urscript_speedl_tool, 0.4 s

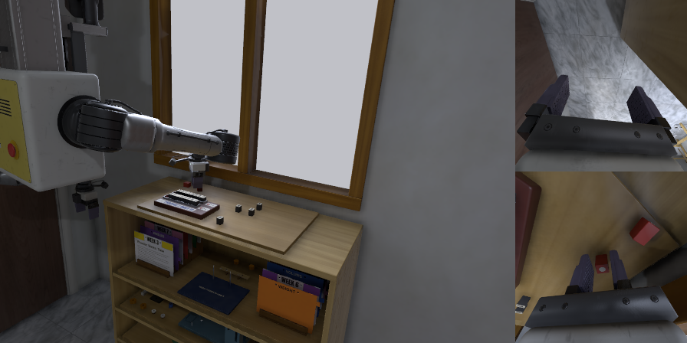R -227 480 1335, 0 100 0, -33 0 94, 29. L -693 632 1317, 0 100 0, 82 0 -58, 94. Base. Camera 1326, 2 29 96, 100 -6 0

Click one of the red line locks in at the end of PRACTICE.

speedl(in_tool([0.000, 0.002, 0.009, 0.00, 0.00, 0.02]), a=5) # right
rq_move(255) # right
speedl(in_tool([0.000, 0.000, 0.000, 0.00, 0.00, 0.00]), a=5) # left
rq_move(0) # left
set_base([0.000, 0.000, 0.000])
